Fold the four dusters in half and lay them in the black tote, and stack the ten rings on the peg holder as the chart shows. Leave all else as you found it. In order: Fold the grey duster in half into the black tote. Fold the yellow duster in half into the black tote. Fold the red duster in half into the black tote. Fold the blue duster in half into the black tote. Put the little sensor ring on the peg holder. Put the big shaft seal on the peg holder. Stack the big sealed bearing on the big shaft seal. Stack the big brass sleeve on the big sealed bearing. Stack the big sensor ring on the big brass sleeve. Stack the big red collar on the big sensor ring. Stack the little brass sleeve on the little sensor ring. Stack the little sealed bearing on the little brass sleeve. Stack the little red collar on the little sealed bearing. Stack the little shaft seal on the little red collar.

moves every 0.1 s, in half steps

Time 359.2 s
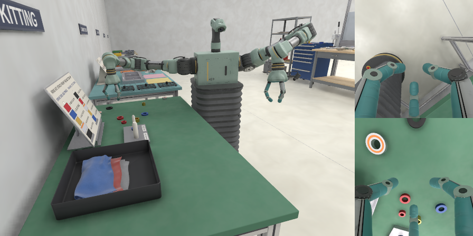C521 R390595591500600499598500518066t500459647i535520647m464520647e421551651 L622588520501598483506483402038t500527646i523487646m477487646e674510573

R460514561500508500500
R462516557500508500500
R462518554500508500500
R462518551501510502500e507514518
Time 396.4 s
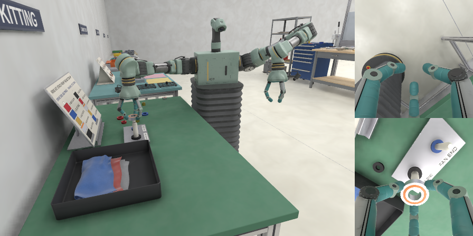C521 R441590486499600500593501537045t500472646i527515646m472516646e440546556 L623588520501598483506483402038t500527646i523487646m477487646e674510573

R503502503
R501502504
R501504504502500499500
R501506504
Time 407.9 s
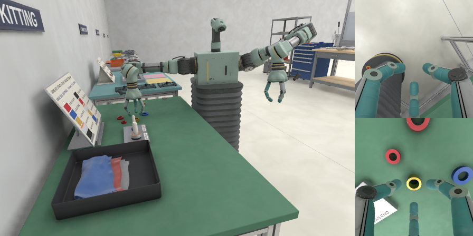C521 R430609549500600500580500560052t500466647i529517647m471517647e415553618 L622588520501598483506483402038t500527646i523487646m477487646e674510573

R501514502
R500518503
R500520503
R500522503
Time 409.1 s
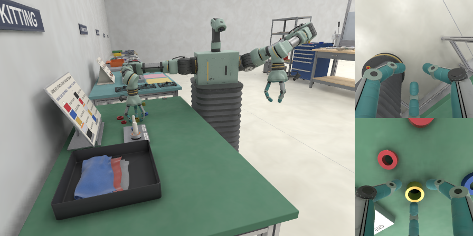C521 R430618549500600500580500560052t500466647i529517647m471517647e415554618 L622588520501598483506483402038t500527646i523487646m477487646e674510573

hold
R501500502
hold
hold
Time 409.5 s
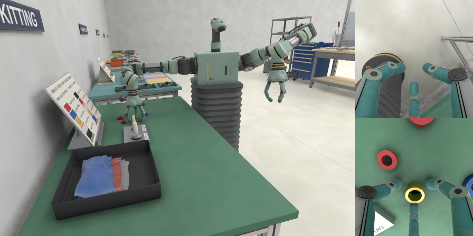C521 R430619549500600500580500560052t500466647i529517647m471517647e415554618 L622588520501598483506483402038t500527646i523487646m477487646e674510573

hold
Rt500505500i496497500m504498500
Rt500506500i495497500
Rt500506500i495497500m504497500
Rt500506500i495497500m504497500
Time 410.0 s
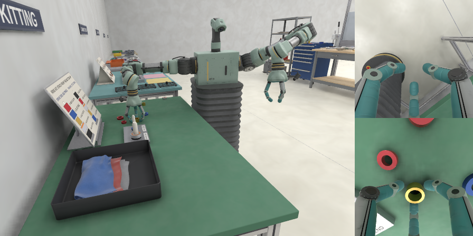C521 R430619549500600500580500560042t500472647i525514647m474515647e415554618 L622588520501598483506483402038t500527646i523487646m477487646e674510573

Rt500506500i495497500m504497500
Rt500506500i495497500m504498500
Rt500506500i495497500m504498500
Rt500506500i499500500m501500500
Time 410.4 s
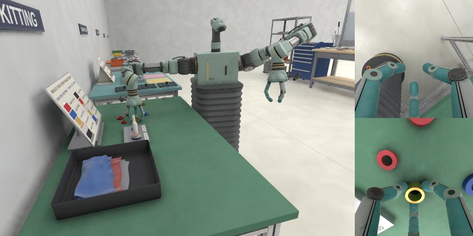C521 R430619549500600500580500560032t500478647i521512648m477513647e415554618 L622588520501598483506483402038t500527646i523487646m477487646e674510573

Rt500503498i495497497m504498498
Rt500507496i489494495m510495496
Rt500510494i484491492m515491493
R503496503t500511495i485491493
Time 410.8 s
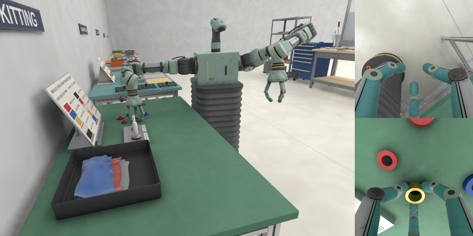C521 R430619549500600500580500560029t500480646i520512647m478512646e415554618 L622588520501598483506483402038t500527646i523487646m477487646e674510573

hold
Rt500508497i487492494m513494495
Rt500507498i490494496m511495496
hold
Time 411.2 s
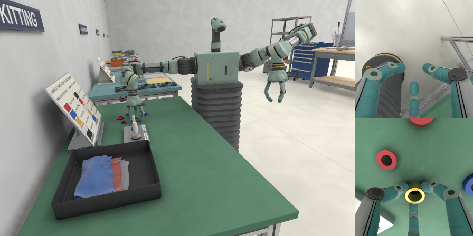C521 R430619549500600500580500560029t500480646i520512647m478512646e415554618 L622588520501598483506483402038t500527646i523487646m477487646e674510573

Rt500507497
Ri489494495
hold
hold
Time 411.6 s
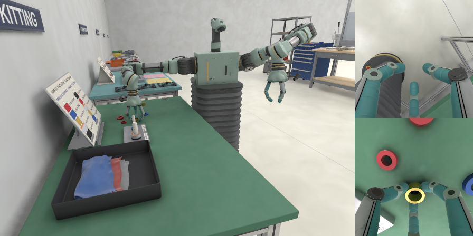C521 R430619549500600500580500560029t500480646i520512647m478512646e415554618 L622588520501598483506483402038t500527646i523487646m477487646e674510573

hold
R501494502
R501492502
R501488502
R503486503
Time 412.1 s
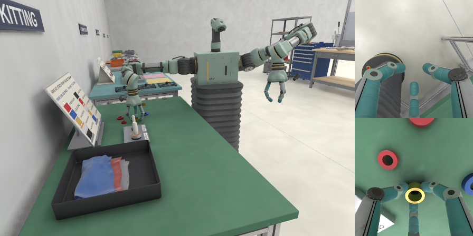C521 R430618549500600500580500560029t500480646i520512647m478512646e415554618 L622588520501598483506483402038t500527646i523487646m477487646e674510573

R503484503
R503480503
R501478502
R501478502t500509496i487493494m513495494
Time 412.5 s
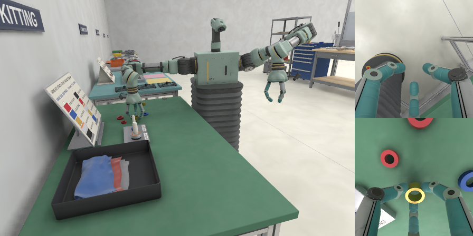C521 R430615549500600500580500560029t500480646i520512647m478512646e415554618 L622588520501598483506483402038t500527646i523487646m477487646e674510573

R501480502t500510496i486492493m515494494
R501484502i485491493
R501488502m515493494
R501492502i485492493
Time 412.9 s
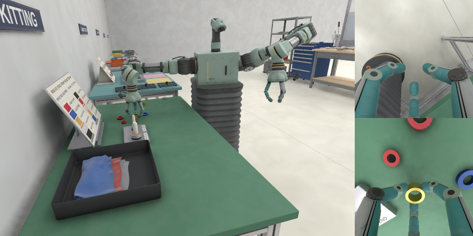C521 R430613549500600500580500560029t500480646i520511647m479512646e415553618 L622588520501598483506483402038t500527646i523487646m477487646e674510573

hold
hold
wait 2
R501490502
R503482500500502500500
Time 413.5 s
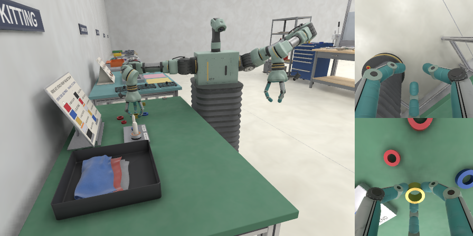C521 R430612549500600500580500560029t500480646i520511647m479512646e415553618 L622588520501598483506483402038t500527646i523487646m477487646e674510573

R505472496
R506466492500504500500
R506458489500504500500
R508450488500506500500
